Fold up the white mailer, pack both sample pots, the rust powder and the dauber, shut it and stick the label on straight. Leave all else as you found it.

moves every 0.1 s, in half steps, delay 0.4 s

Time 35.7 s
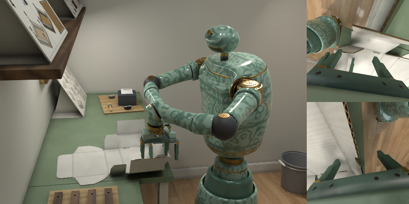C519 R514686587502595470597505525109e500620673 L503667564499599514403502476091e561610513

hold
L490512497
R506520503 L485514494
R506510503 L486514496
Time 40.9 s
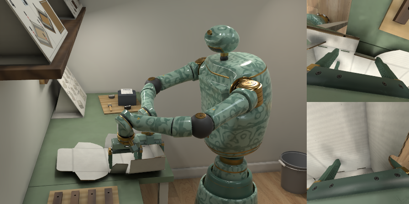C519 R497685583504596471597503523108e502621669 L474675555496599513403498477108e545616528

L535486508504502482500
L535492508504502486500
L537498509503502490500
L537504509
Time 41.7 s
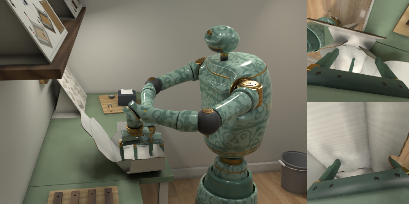C519 R497685583504595471597503523108e502621669 L487666558506599516403509479108e549609522

L504524500496498514500
L502526500499498510500
L500526502
hold
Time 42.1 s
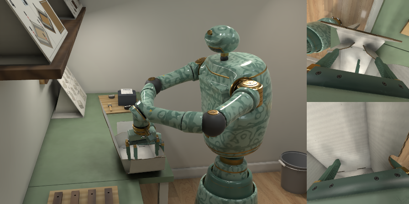C519 R497685583504595471597503523108e502621669 L492667559505599515403508479107e553609519

hold
L498526504500500500500
L495526505500500502495
L494524513
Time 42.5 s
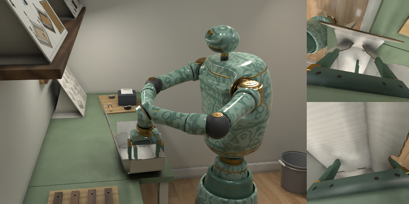C519 R497685583504595471597503523108e502621669 L493668560497599513403500478107e556611516

L495524522500498498496
L493524527
R500524500 L494526530500500498506
R504514502 L495528526
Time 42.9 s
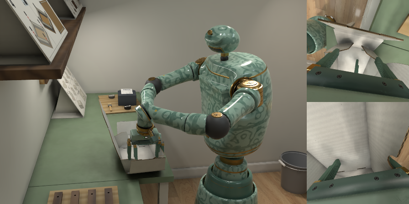C519 R497685583504595471597503523108e502621669 L492668560496599513402499478101e556611517

R506502503 L497530522
R510486503 L500530514
R512466503
R506442503
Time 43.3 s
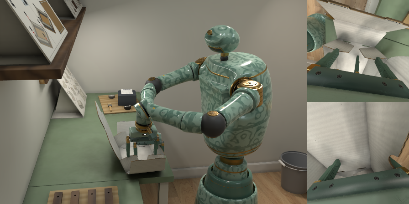C519 R497685583504595471597503523108e502621669 L490667566496599513403499477107e553611519

R502424502
R493410511e486436512
R480408528504500500493
R463440558508500501500
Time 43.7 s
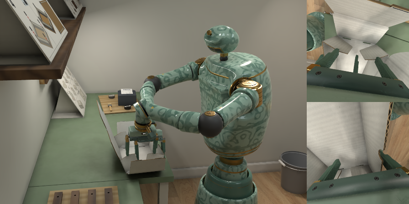C519 R499680583506596471597501523109e501619670 L489667568495599513403499477107e551611520

R445478586510500501493
R435496601510500501500
R437500605512500501496
R440504605512498501500
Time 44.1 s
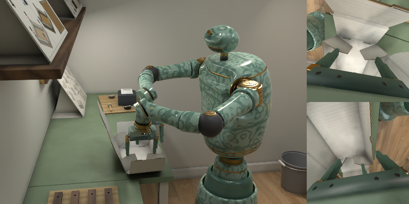C519 R497661588505596473597501523102e498606674 L490667568496599513403499477107e552611520

R444504606510498501500
R455506603506500501500
R468506595
R480508578
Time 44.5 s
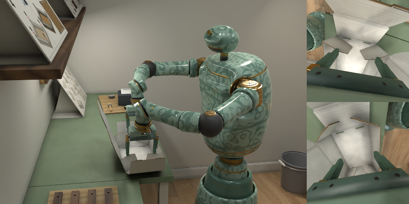C519 R484660610504598480597501522090e495603690 L490667568496599513403499477107e552611520

R485506559
R490504531
R497502510
hold
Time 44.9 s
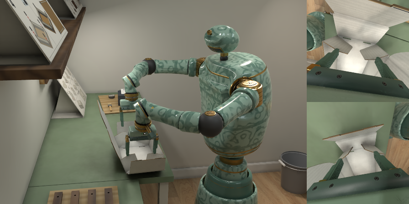C519 R476660631504598482597501523090e495603707 L490667568496599513403499477107e552611520

hold
hold
hold
R496502498
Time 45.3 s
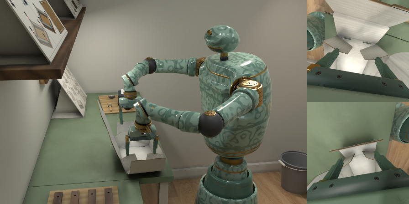C519 R475661637504598483597500523090e496604714 L490667568496599513403499477107e552611520

R494504497
hold
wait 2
R504502486
R507508477
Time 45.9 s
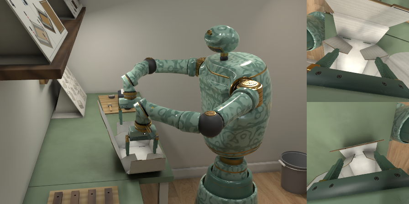C519 R474661637504598483597500523090e496604714 L490667568496599513403499477107e552611520

R507524479
R504538486
R501546490
R501546488
R503532476
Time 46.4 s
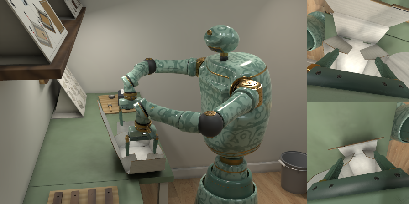C519 R475662635504598483597500523090e496604712 L490667568496599513403499477107e552611520

R507512461
R512502451
R512500451 L504526497500500498485
R506500467 L502528496500500500500
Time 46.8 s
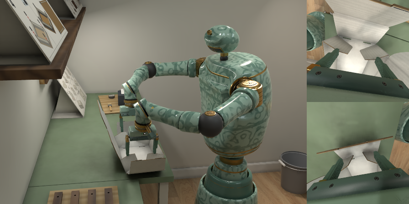C519 R476671632504598483597500523090e496610709 L490667568496599513403499477107e552611520

R502500486 L499524496498500502483
L500528496
L502526498498500498487
L504528499501500494500
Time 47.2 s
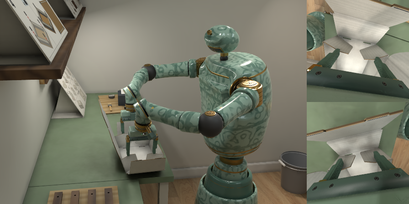C519 R478672623504599483597500523090e495611701 L490668568496599514403499477092e552611520

L502526498
L502526498
hold
hold
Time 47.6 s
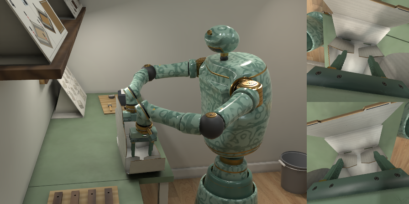C519 R478672622504599483597500523090e495611700 L490670568494599513403497478062e552612520

R495492507
R492480517500502500500
R491464521
R494450519500506498487
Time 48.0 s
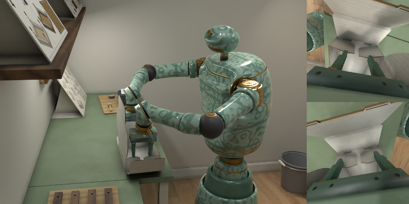C519 R478672622504598483597500523090e495611700 L490670568495599513403498478061e552612520

R493448521499532492500
R493452523496560483478e502456532
R491456527495572479500
R490460531495574477493
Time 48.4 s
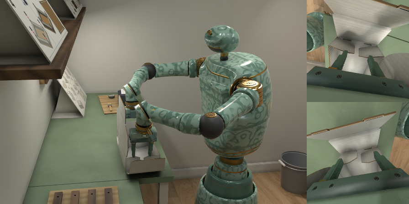C519 R477668625503598483598500522090e495608703 L490670568495599513403498478061e552612520

R489470537495574475500
R486478545493572473497
R483490556492572471500
R482500566490572470500
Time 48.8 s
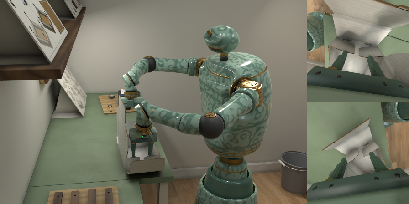C519 R476657630505597478598491485067e495599710 L490670568495599513403498478061e552612520

R481514572488570468500
R481528572486564468500
R482556562483548474500
R486580545484530480500
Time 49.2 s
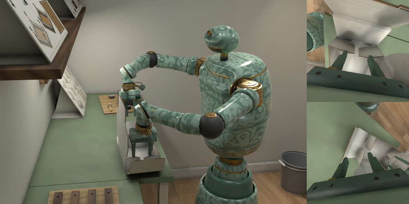C519 R474652640509594468572472436057e499596723 L490670568495599513403498478061e552612520

R495588511489516489500
R502582480493508495500e495534489
R506564468e489526478 L502526498
R505546472
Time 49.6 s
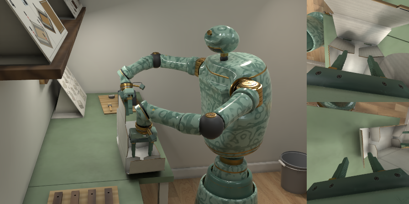C519 R470658655511587453528452417057e507602739 L490670568495599513403498478061e552612520

R502524482
hold
R498500498
hold
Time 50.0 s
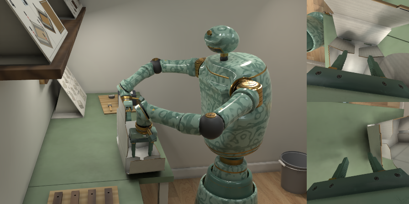C519 R470675655512584446518445418057e507610738 L490670568495599513403498478061e552612520

R500498496
R502490480498500500500
R507478463494500497500
R510466449490500497500
R512460439486500496500
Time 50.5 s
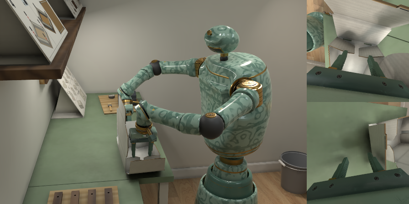C519 R471678653512584447519445418057e506612737 L490670568495599513403498478061e552612520

R515466431484500496500
R515476427484500496500
R517490426484498496500
R515498425486500496507e485512460 L502526498500500498505
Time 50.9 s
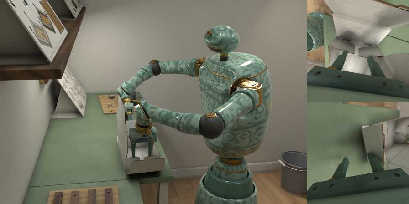C519 R472673646513581443518442421057e505611735 L490670568495599513403498478061e552612520

R514500435496500500500
R510500449508500503506 L502526498500498496505
R505506456515506510500
R499514462520512519490 L504526497
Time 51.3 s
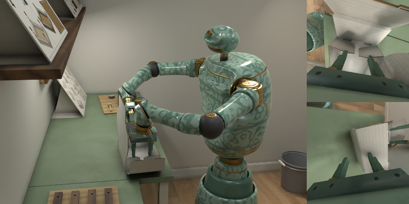C519 R476668631515574434517432428057e502613728 L490670568495599513403498478060e552612520

R495526473527516530500
R489536489535518539487
R486538498543516546500 L504526497498500498500
R484542500546514548490
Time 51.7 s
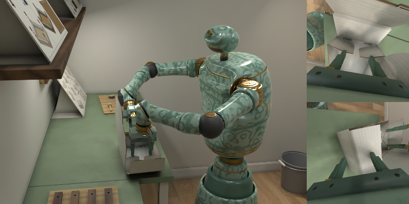C519 R478668619512576436517435426070e498610719 L490669568495599513403498477067e552612520

R479534505546512550483
R479530507540508547490
R483520510530504534487
R488512513518502520482
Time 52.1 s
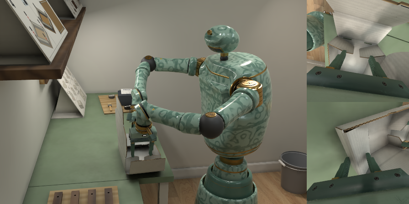C519 R476674616482589457521461410047e495599705 L490669568495599513403498477067e552612520

R490510513
R491510509504500502500
R491514509
R493518507
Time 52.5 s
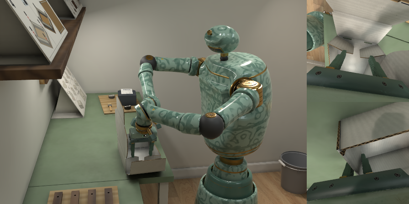C519 R473679617452586485523495403019e495595687 L490669568495599513403498477067e552612520

R495522507
R499526508
R501530508
R503534508
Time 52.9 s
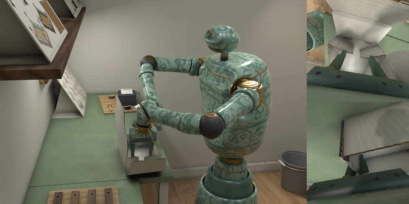C519 R473680618448585487523499403011e495595686 L490669568495599513403498477067e552612520

R498500500500500500500 L498502500500500500500
hold
hold
hold
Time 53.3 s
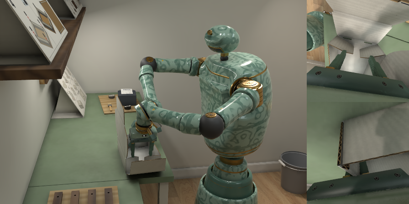C519 R472682618448585488523500403010e495597685 L490669568495599513403498477067e552612520

hold
R502508500 L500510500
R504516500 L500516500
R506524501 L500522500
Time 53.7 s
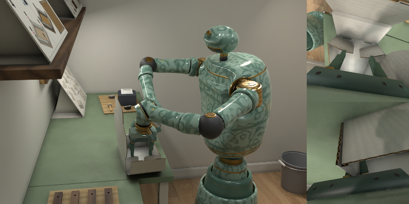C519 R472682618449585488523500403010e495596685 L490669568495599513403498477068e552612520

R506530501 L500528500
R508532501 L500528500
R508534501
hold
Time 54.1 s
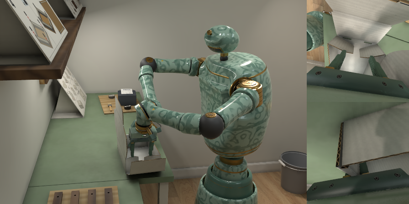C519 R472682618448585488523500403010e495597685 L490669568494599513403497477068e552612520

hold
hold
R504522500 L503522490500500496494
R504516500 L508516483501502494493
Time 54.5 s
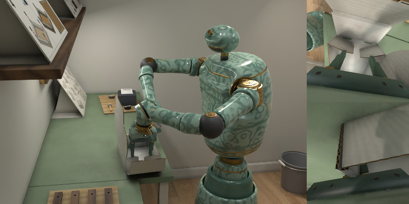C519 R473683618450586488522500403010e495598685 L490669568494599513403497477068e552612520

R504514500 L507510477
L506502481
L503482488
L501460494502496498500
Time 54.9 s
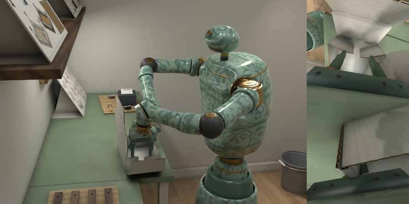C519 R473683618452587488522499403010e495597685 L490670568496599513403499477065e552612520

L504448486507472495500
L507448473511446491500
R502516502 L510452467516434488500
L510456465516432488500
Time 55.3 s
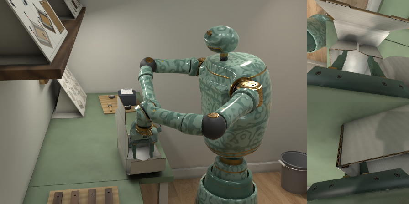C519 R473683618452587488523500403010e495597686 L491668564497599514402500478061e554611518

L509462459516432486500
L512470453518434484497
L513482447520436482500
L513492443520436482500
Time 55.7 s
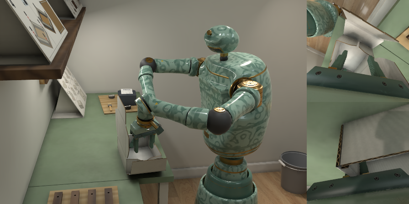C519 R473683618451586488523499403010e495597686 L493657559497598520415508447061e558605514

L514502437521436480500
L516510434523438481500
L517526432527444481500
L514544433528452483497
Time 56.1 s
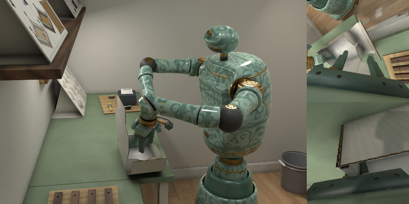C519 R473683618451586488523499403010e495597686 L495650549495595531453525415058e566601509

L510566449526466489500
L505582472521482497500
L500580502512492500500e498528504
L495570524
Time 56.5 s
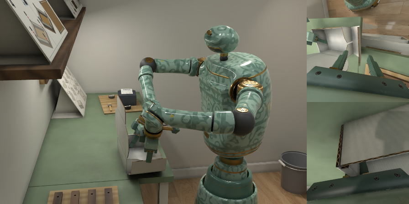C519 R473683618451586488523499403010e495597686 L499652535491589544500544410058e575603506

L495552528
L495538524
L497520512
L500506504
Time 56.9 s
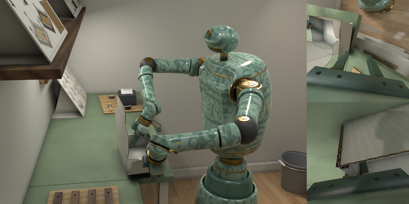C519 R473683618451586488523499403010e495597686 L500668529487582556518558420055e577610505

hold
hold
hold
hold
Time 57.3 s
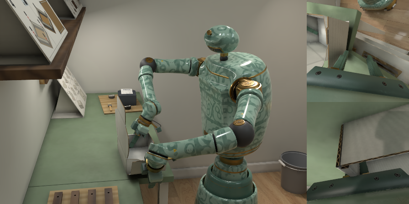C519 R473683618451586488523499403010e495597686 L499677534487582556518557420055e576613506

L502498500
hold
L502498500
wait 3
L504490517502498500500
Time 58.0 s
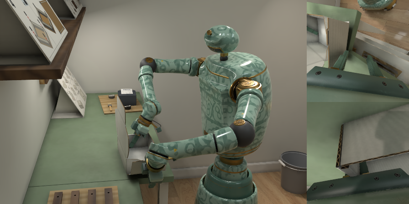C519 R473683618451586488523499403010e495597686 L499677534487582556518557420055e576613506

L506478535506496501500
L498470548510496501500
L489468559512498503500
L484472564514500504500
L484480564514500504500
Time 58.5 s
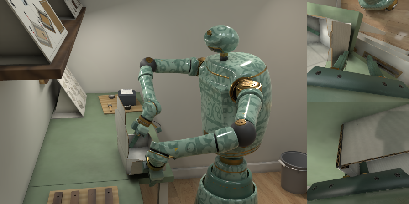C519 R473683618451586488523499403010e495597686 L500675536486581557519558421055e577612506

L484492566514500504500
L484500566512502501510
L485500559502502500500e472500511
L488500551492500499505e475488509
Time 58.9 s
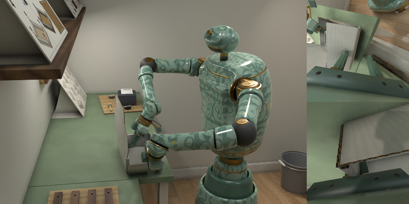C519 R473683618451586488523499403010e495597686 L498669549484576563518565427055e577612506

L487506543481494504500
L484514532475488509491
L484522518464484514500
L486532502452482516487
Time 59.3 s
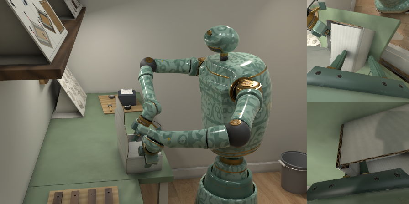C519 R473683618451586488523499403010e495597686 L494668562483573566518569429070e573613508

L487538494441482521500
L485540494437486522490
L486532486437490522482
L486530486443492523490
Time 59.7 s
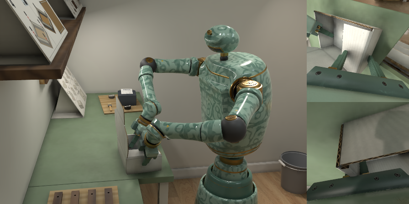C519 R473683618451586488523500403010e495597686 L491672567472584546520552417051e569610509

L490522487462496517490
L496512483479498509481
L498512486490500503500
L497512492
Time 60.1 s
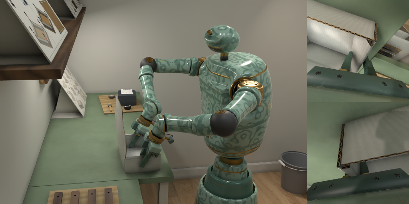C519 R473683619451586489522500402011e495597685 L489678565454589501523513404029e561607513

L497516492
L497522492
L499528494
L503532494
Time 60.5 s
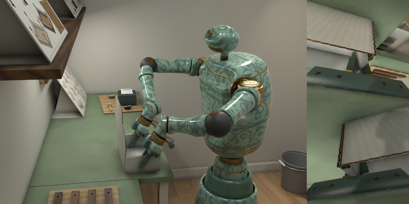C519 R473683619451586489522500402011e495597685 L488680563448585488523501403013e558608515

L504532497
L506536497
L506538497
L504536497
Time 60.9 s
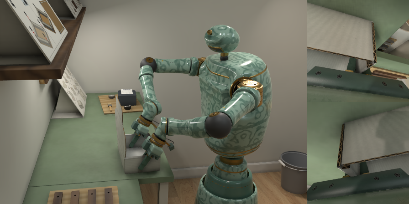C519 R473683619450586489522500402011e495597685 L488682563448584488523501403012e558610515

L504534497
hold
hold
L501518494
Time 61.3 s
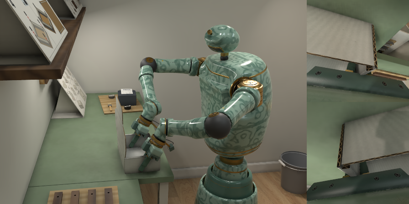C519 R473683619450586489522500402010e495597685 L488683563449585488524501403012e557610516

L499506494498500504503
L495496493
L495492495
L491494495
L491496493500498504494
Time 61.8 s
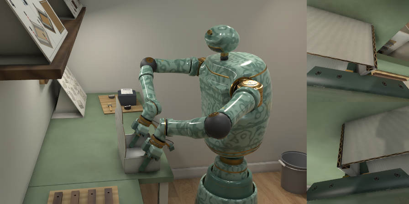C519 R473683619450586489522500402010e495597685 L489683563450586489524501403012e557610516

L493498495
hold
hold
hold
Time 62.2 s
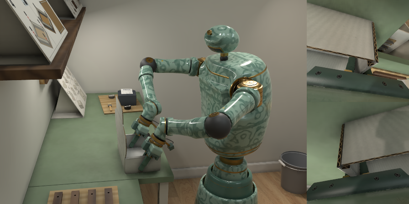C519 R473683619450586489522500403010e495597685 L488682562449585488524500403015e557610516

L496502498500500500500
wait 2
L498500498
L498502498
L498508498
L500514498
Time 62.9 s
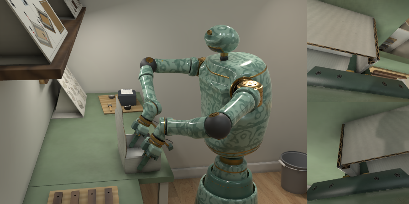C519 R473683619450586489522500402010e495597685 L487682562448585488524500403010e557610516

L502522500
L504528500
L506532501
L506536501
L506534499
hold
